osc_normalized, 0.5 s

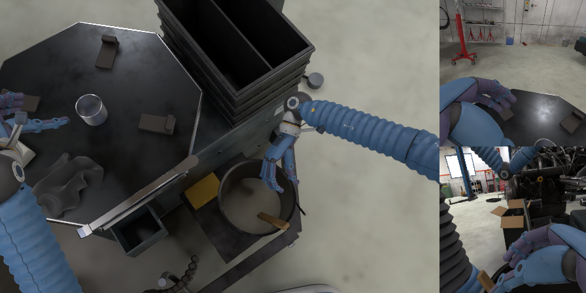R 604 19 376, -79 -12 -60, -26 95 15, 45, tips 15 11 144, 23 71 142, 6 71 142, -11 72 137. L 791 593 709, 59 -43 -69, -59 -81 0, 102, tips 15 17 141, 23 -100 142, 6 -100 142, -10 -101 137. Camera 389 277 1405, 34 -7 -94, -18 -98 1

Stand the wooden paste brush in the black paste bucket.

done
